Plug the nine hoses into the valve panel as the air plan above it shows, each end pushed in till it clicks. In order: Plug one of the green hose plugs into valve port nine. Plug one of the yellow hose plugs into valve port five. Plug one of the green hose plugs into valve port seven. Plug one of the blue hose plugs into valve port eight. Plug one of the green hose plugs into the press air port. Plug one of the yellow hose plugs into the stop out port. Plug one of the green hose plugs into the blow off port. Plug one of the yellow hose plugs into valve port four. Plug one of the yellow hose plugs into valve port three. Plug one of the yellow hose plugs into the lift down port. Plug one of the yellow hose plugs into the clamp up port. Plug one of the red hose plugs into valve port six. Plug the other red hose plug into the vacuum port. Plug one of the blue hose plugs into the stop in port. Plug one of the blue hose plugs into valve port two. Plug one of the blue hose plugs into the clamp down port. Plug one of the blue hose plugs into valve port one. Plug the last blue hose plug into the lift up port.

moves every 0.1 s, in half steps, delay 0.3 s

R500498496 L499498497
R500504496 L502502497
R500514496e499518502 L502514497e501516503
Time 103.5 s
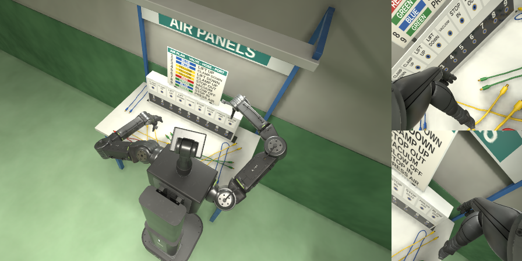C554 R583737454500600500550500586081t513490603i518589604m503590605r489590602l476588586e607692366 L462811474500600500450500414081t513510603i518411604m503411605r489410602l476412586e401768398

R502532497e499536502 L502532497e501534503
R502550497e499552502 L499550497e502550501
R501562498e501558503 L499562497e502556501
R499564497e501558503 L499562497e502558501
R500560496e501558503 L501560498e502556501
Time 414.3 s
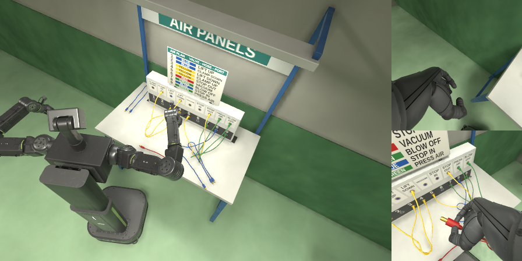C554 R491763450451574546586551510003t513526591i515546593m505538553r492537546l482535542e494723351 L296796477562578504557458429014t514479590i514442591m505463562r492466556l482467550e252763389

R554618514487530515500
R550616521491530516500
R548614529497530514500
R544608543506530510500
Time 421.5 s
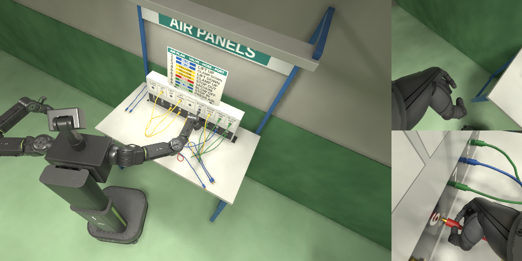C554 R534842507478570568572558463004t514526591i515547593m505538553r492537546l482535542e495788418 L296796477562578504557458429014t514479590i514442591m505463562r492466556l482467550e252763389

hold
hold
hold
hold
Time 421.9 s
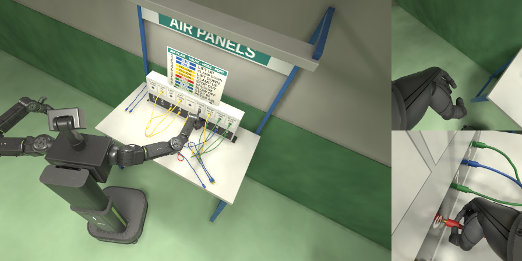C554 R535841508478570568572558463004t513526591i515547593m505538553r492537546l482535542e494787419 L296796477562578504557458429014t514479590i514442591m505463562r492466556l482467550e252763389

hold
hold
R496498503t503517491i504482487
R490500501t501505498i501494497
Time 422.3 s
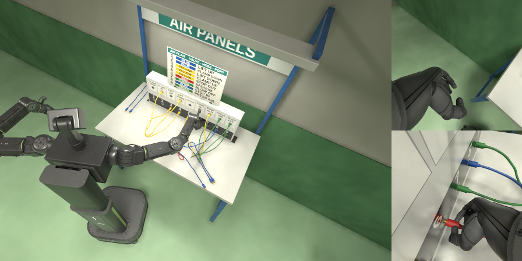C554 R535841508478570568572558463004t513526591i515547594m505538553r492537546l482535542e494787419 L296796477562578504557458429014t514479590i514442591m505463562r492466556l482467550e252763389

R488502498t500499500i500501500
R486502492t500498500i500501500
R485502485t500498500i500501500
R485502482t500497500i500502500
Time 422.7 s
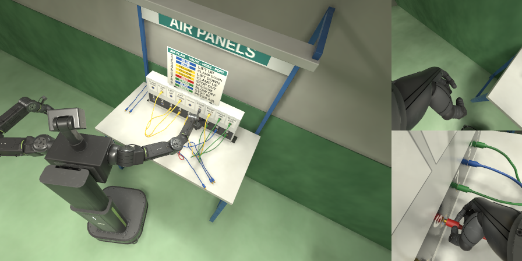C554 R535841508478570568572558463004t514526591i515547594m505538553r492537546l482535542e494787419 L296796477562578504557458429014t514479590i514442591m505463562r492466556l482467550e252763389

Rt499495500i499507499m500499502r500499501l500500501
Rt500498500i499507498m500499504r500499503l500498504
Rt501502499i500503498m500500505r500498506l500499503
Rt501504499i501494499m500499508r500498508l501498506
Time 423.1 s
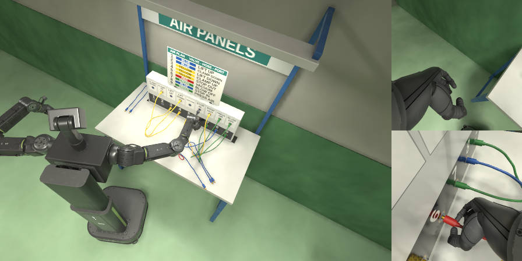C554 R533842507479570568572558463008t514523591i515550594m505538553r492537546l482535542e496788416 L296796477562578504557458429014t514479590i514442591m505463562r492466556l482467550e252763389

Rt501506499i501494499l501499505
Ri500494500
Rt500503500i500495500
R499498497i501495500
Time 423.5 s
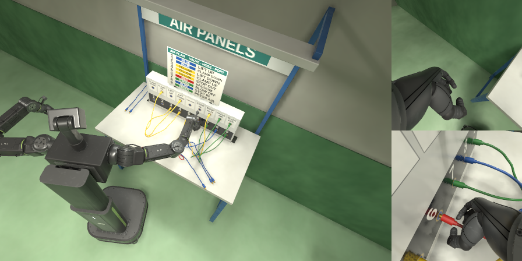C554 R532842506478570568572558463010t514523591i515554592m505537559r492534552l482533546e496788415 L296796477562578504557458429014t514479590i514442591m505463562r492466556l482467550e252763389

Rt500502500i501494499
Rt500503500i500500499
Rt500500499i500498499
Rt501507496i502492495m500500499r500500499l500500499
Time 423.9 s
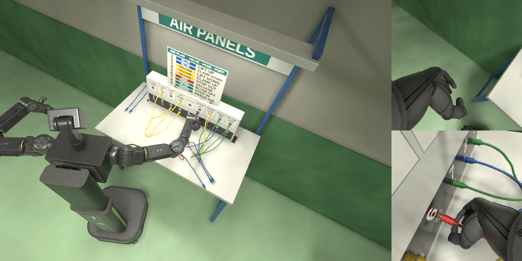C554 R532842506478570568572558463002t515527590i515547592m505536562r492534556l482533550e496788415 L296796477562578504557458429014t514479590i514442591m505463562r492466556l482467550e252763389

Rt502513493i503485491m500500497r500500497l500500498
Rt502518490i503482487
R503496504m500500497l501500498
R505496507t502515492i503485490m500500497r500500498l501501498
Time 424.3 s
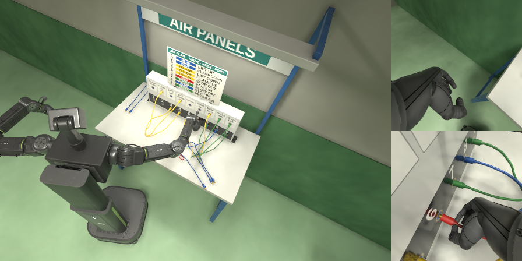C554 R532842506478570568572558463000t515528590i516546592m505536562r492534555l482533550e496788415 L296796477562578504557458429014t514479590i514442591m505463562r492466556l482467550e252763389

R507496513t502516491i503484489r500500498
R507498516500500500500t503517490i504483488m500500497r500500498l500500498
R510498519r500500498l500500498
R512498520m500500498r500500498
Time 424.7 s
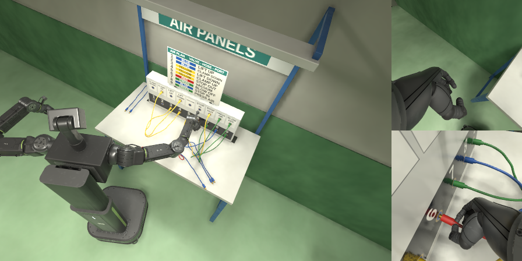C554 R532842506478570568572559463000t514530590i516545592m505537558r492534552l483533547e496788415 L296796477562578504557458429014t514479590i514442591m505463562r492466556l482467550e252763389

Rm500500498r500500498l500500498
hold
hold
Rm500501499r500501499l500501499
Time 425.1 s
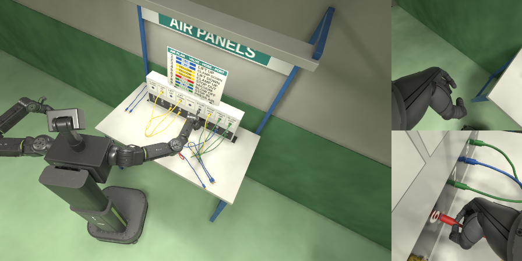C554 R533841507478570568572558462000t514530590i516545591m505537555r492534550l482533545e494788419 L296796476562578504557458429014t514479590i514442591m505463562r492466556l482467550e252763389

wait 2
R502498505t502515492i503485490
R497494496t501506497i501495496m500500503r500500502l500499503
R499492493t500495501i499508499m500498505r500499505l500499505
R501486489t500491501i499512500m500499508
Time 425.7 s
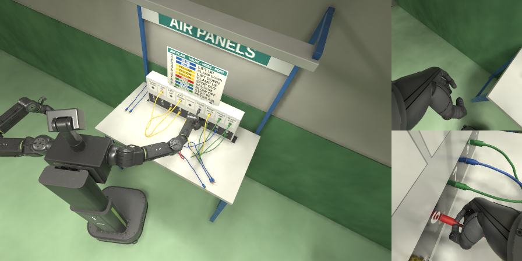C554 R533841507479570568572558462000t514530589i516545591m505538553r492534548l482534543e494788419 L296796476562578504557458429014t514479590i514442591m505463562r492466556l482467550e252763389

R505480480t500490501i499512500
R506472464i499507501r500500502l500500501
R498474446t500498500m500500502l500500501
R487476426i500499500m500500501r500500502l500500501
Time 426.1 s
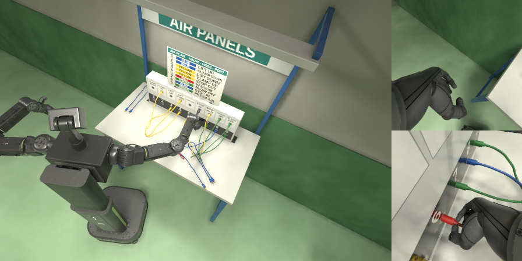C554 R533841507478570568572558463005t514526590i515552591m505536558r492534552l482533547e496788417 L296797477562578504557458429014t514479590i514442591m505463562r492466556l482467550e252763389

R468478411500494500500t500501500i500499500l501500502
R453474400498488499500e548436385
R439466404498474495500e544412394
R430456412496460491500
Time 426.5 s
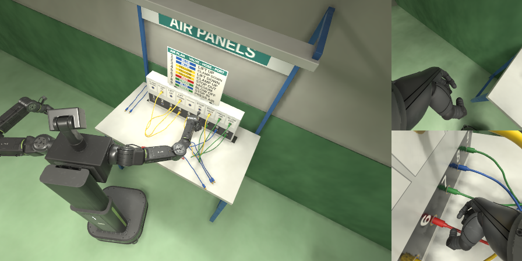C554 R534837500479570568572558462015t514520590i514558592m505536562r492533554l482533549e501786407 L296796477562578504557458429014t514479590i514442591m505463562r492466556l482467550e252763389

R421446424496446486500
R415442431495438484500
R410444436496432482500
R408448439499430481500
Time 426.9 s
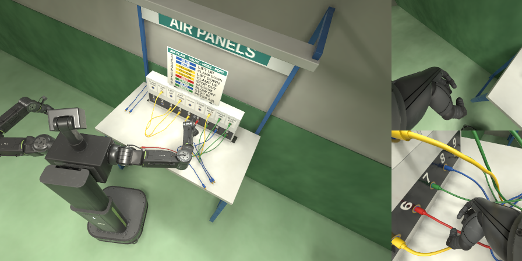C554 R525831484474571565578555471014t514521590i514558592m505536562r492534555l483533550e509773388 L296796477562578504557458429014t514479590i514442591m505463562r492466556l482467550e252762389

R404456442501430482500
R402462445504430481500
R399472448505432482500
R397482451508432482500
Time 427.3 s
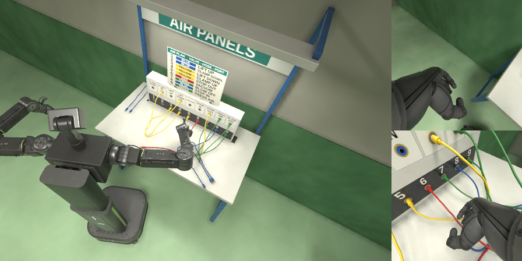C554 R512823474463575554589546497014t514521590i514558592m505536562r492534555l483533550e510752379 L296796477562578504557458429014t514479590i514442591m505463562r492466556l482467550e252762389

R394494456512430484500
R392506460512430486500
R392522464514430487500
R393534470516430488500
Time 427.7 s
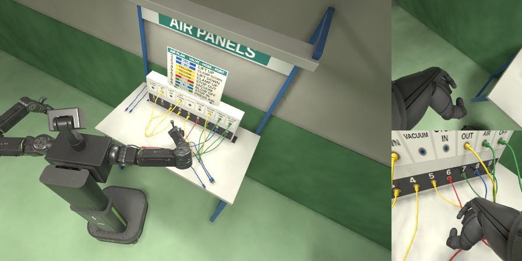C554 R493817463453580537586534537014t514521590i514558592m505536562r492534555l483533550e507738374 L296796477562578504557458429014t514479590i514442591m505463562r492466556l482467550e252762389

R395550475518430489500
R396560481517432491500
R402570486517436494500
R410574489517440494500
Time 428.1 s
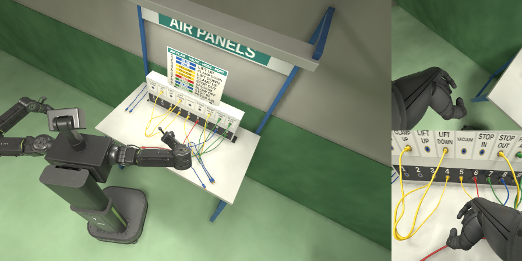C554 R475820457448582523567522571014t514521590i514558592m505536562r492534555l483533550e507738372 L296796477562578504557458429014t514479590i514442591m505463562r492466556l482467550e252762389

R420576492518444496500
R430574495515450497500
R439572498514456499500
R447568500512460500500
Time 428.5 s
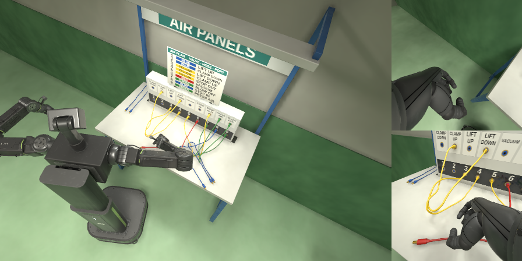C554 R458831454445583511535511593014t514521590i514558592m505536562r492534555l483533550e510751376 L296796477562578504557458429014t514479590i514442591m505463562r492466556l482467550e252762389

R459554500511468501500
R471538498506478501500
R485520498504488500500
hold
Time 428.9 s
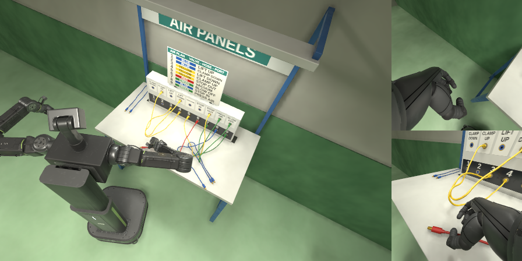C554 R447844453444583502508503600014t514521590i514558592m505536562r492534555l483533550e510767381 L296796477562578504557458429014t514479590i514442591m505463562r492466556l482467550e252762389

hold
hold
R494504499
R489512499
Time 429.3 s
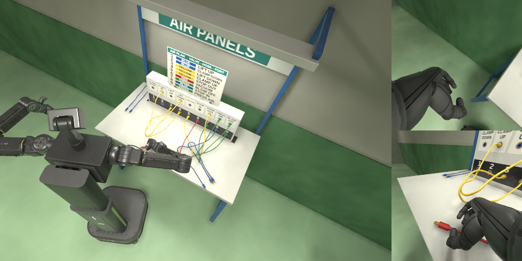C554 R443849453444583499498500600014t514521590i514558592m505536562r492534555l483533550e509773383 L296796477562578504557458429014t514479590i514442591m505463562r492466556l482467550e252762389

R479524500500498500500
R474532501
R472536500
R477534501500498500500
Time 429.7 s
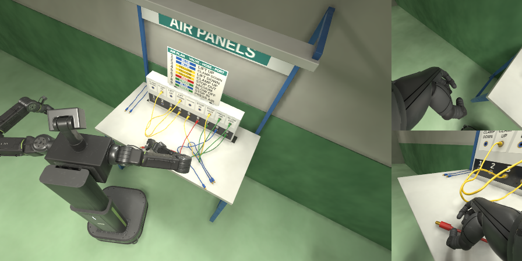C554 R442850453444583499498500600014t514521590i514558592m505536562r492534555l483533550e509774383 L296796477562578504557458429014t514479590i514442591m505463562r492466556l482467550e252762389

R485526498
R494518499
hold
hold
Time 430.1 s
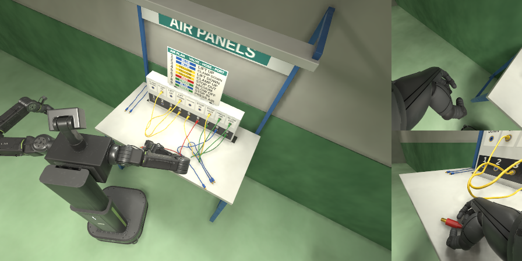C554 R437856454444583498496500600014t514521590i514558592m505536562r492534555l483533550e507781385 L296796477562578504557458429014t514479590i514442591m505463562r492466556l482467550e252762389

Rr499500501
Rt500502500i500497500
Rt500504500i500495500
Rt500504500
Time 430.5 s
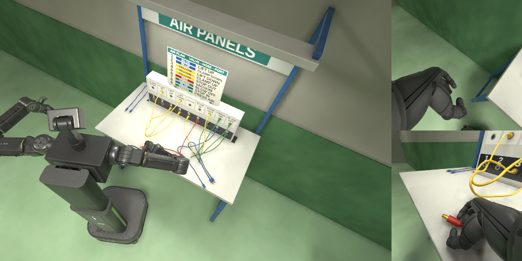C554 R437858454444583498496500600014t514521590i514558592m505536562r492533555l483533550e506783385 L296796477562578504557458429014t514479590i514442591m505463562r492466556l482467550e252762389

Rt500503500i500495500
Rt500502500i500495500
Rt500502500i500500499
Rt500502500i500501500
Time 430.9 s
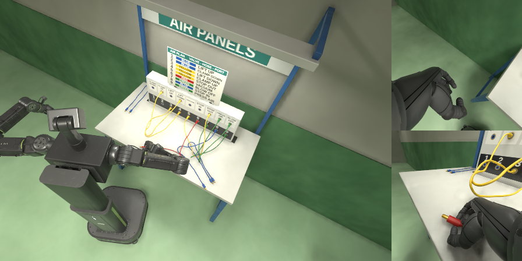C554 R437858454444583498496500600008t514525590i515554592m505536562r491533555l483533550e506783385 L296796477562578504557458429014t514479590i514442591m505463562r492466556l482467550e252762389

Rt500502499i501495498r500501500
Rt502510494i503486493m500500498r500501498l500500498
Rt502518489i504480487m500500497
R498498499t503521487i503479485r500500498l500500498
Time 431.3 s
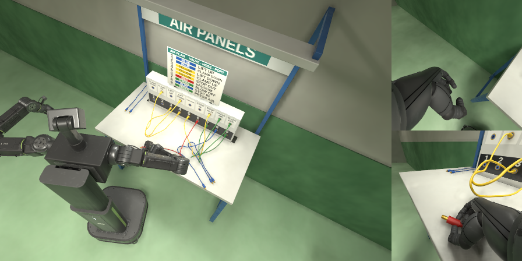C554 R437858454444583498496500600005t514527591i515553592m505536562r491533555l482533550e506783385 L296796477562578504557458429014t514479590i514442591m505463562r492466556l482467550e252762389

R498488499i502480486m500500497r500500498l500500498
R499476497500500500500r500500498
R501458498t503521487m500500497r500500498l501500498
R501448498r500500498
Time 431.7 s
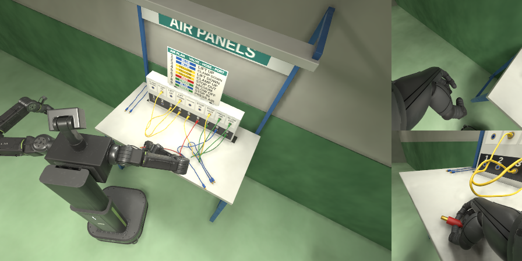C554 R437858454444583498496500600002t514528589i516548591m505536559r491534553l482533548e506783385 L296796477562578504557458429014t514479590i514442591m505463562r492466556l482467550e252762389

R499448497
R499458497m500500498r500500498l500500498
R499474497
hold
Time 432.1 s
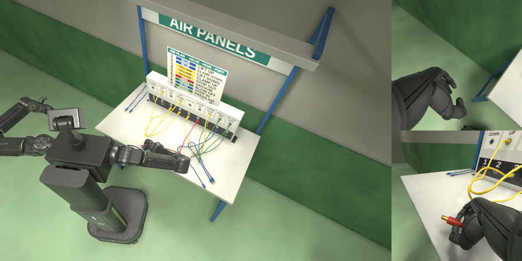C554 R437851454444583498496500600002t514528590i515549591m505537556r492534551l483533546e507779385 L296796477562578504557458429014t514479590i514442591m505463562r492466556l482467550e252762389

R501494498m500501498r500501498l500501499
hold
hold
hold
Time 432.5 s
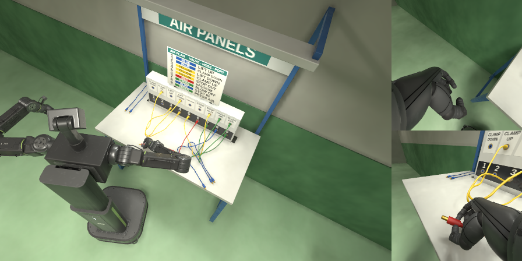C554 R437847454444583498496500600002t514528590i515549591m505537554r492534549l482533544e508775384 L296796477562578504557458429014t514479590i514442591m505463562r492466556l482467550e252762389

R511486501498506499500
R524470507496514500500
R545440514491526500500
R563416519487538499500
R576398524483550502500
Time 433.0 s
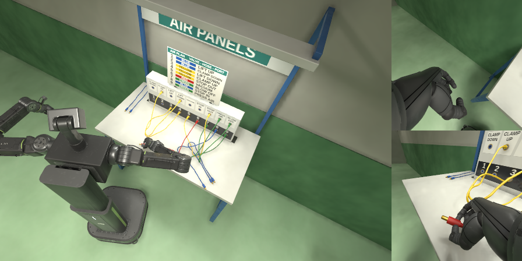C554 R437846454444583498497500600002t514528590i515549591m505538553r492535548l482534544e509775384 L296796477562578504557458429014t514479590i514442591m505463562r492466556l482467550e252762389

R583390528482558504500
R584390531481562505500
R583392533480564507500
R578400532479566509500
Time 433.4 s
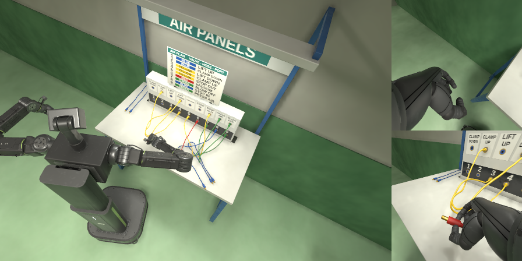C554 R446834457445583503517507598002t514528590i515549591m505538553r492535548l482534544e510763381 L296796477562578504557458429014t514479590i514442591m505463562r492466556l482467550e252762389

R574406535480568512500
R570414535481570513500
R565422536482568515500
R561430539484568516500
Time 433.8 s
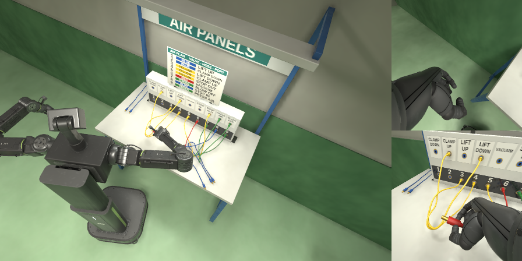C554 R461816463445582514551520584002t513528590i515549591m505538553r492535548l482534544e510751376 L296796477562578504557458429014t514479590i514442591m505463562r492466556l482467550e252762389

R558438540486568517500
R555448540487568518500
R551456540489568519500
R542468535493558517500
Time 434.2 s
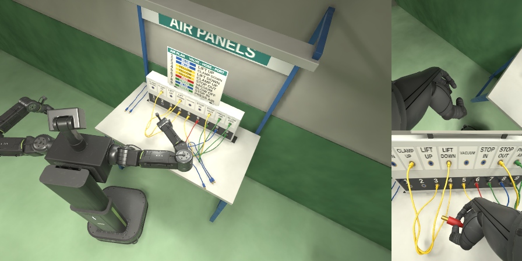C554 R471803469446580526575531559002t513528590i515549591m505538553r492535548l482534544e510752377 L296796477562578504557458429014t514479590i514442591m505463562r492466556l482467550e252762389

R533480530497546514500e501526539
R527488525499538511500
R526488524499534511500e499490530
R535494531499542513500
